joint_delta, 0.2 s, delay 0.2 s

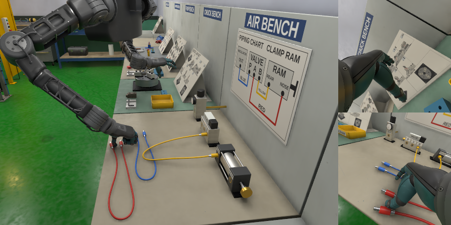R joints -53 57 5 106 105 -34 -62, 215 -358 864, -18 25 -95, 80 61 1, 49, tips 16 3 123, 15 90 124, 6 43 74, -10 40 66. L joints -53 24 -41 132 84 92 -102, 170 259 1023, 25 65 -71, -75 -34 -57, 96, tips 15 12 123, 21 -106 124, 4 -106 125, -13 -107 122. Torso joints 536. Base. Camera 710 -1111 1445, -32 84 -44, 93 36 1

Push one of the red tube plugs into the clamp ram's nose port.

R534509468501480510531498t496502500i500500500m500500500r500500499 L500501501501500500500500 B500500500
